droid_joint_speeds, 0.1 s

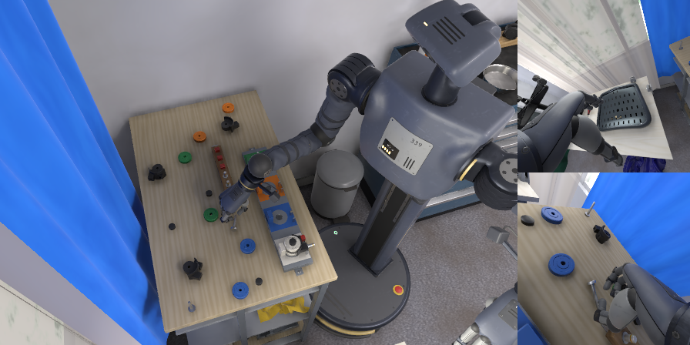R joints -8 14 4 119 8 -73 7, 447 -299 32, 1 -5 -100, 100 -9 2, 9, tips 18 30 106, 18 64 108, 6 43 74, -10 40 66, -21 39 60. L joints 79 96 -47 134 90 -83 39, 379 360 400, 0 0 -100, -100 0 0, 96, tips 15 12 123, 21 -106 124, 4 -106 125, -13 -107 122, -28 -104 102. Torso joints 846. Base. Camera 809 235 1199, -38 -43 -82, -75 66 0

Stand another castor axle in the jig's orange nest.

[0.03, 0.07, -0.21, 0.02, -0.45, -0.18, 0.90, 0.91, 0.000, 0.000, 0.000, 0.000, 0.000, 0.000, 0.000, 0.000, 0.000, 0.000, 0.000, 0.000, 0.000, 0.000, 0.000, 0.02, -0.03, 0.03, 0.00, 0.01, -0.05, 0.02, 0.00, 0.000, 0.000, 0.000, 0.000, 0.000, 0.000, 0.000, 0.000, 0.000, 0.000, 0.000, 0.000, 0.000, 0.000, 0.000, -0.006, 0.000, 0.000, 0.00]
